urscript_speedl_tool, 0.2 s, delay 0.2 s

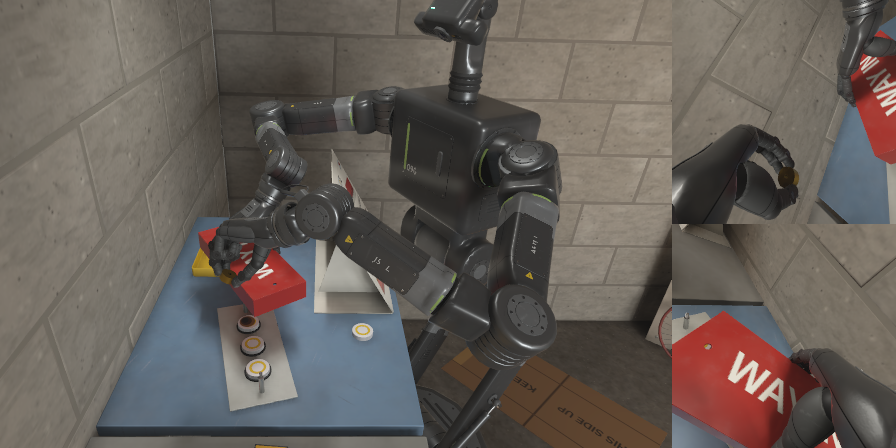R -174 592 892, 0 100 0, -82 0 -57, 96, tips 15 -18 120, 21 114 120, 4 112 123, -12 113 119, -28 103 102. L -165 467 663, -43 90 -11, 78 30 -55, 18, tips 14 -30 124, 24 -62 125, 6 -63 124, -10 -43 56, -22 -42 51. Base. Camera 750, 1 49 87, 100 -3 0

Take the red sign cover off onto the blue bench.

speedl(in_tool([-0.196, -0.145, 0.023, 0.00, 0.00, -0.63]), a=5) # right
rq_move(0) # right
set_thumb([0.000, 0.000, 0.000]) # right
set_index([0.000, 0.000, 0.000]) # right
set_middle([0.000, 0.000, 0.000]) # right
set_ring([0.000, 0.000, 0.000]) # right
set_little([0.000, 0.000, 0.000]) # right
speedl(in_tool([0.001, -0.001, 0.000, 0.00, 0.00, 0.00]), a=5) # left
rq_move(245) # left
set_thumb([0.000, 0.000, 0.000]) # left
set_index([0.000, 0.000, 0.000]) # left
set_middle([0.000, 0.000, 0.000]) # left
set_ring([0.000, 0.000, 0.000]) # left
set_little([0.000, 0.000, 0.000]) # left
set_base([0.000, 0.000, 0.00])
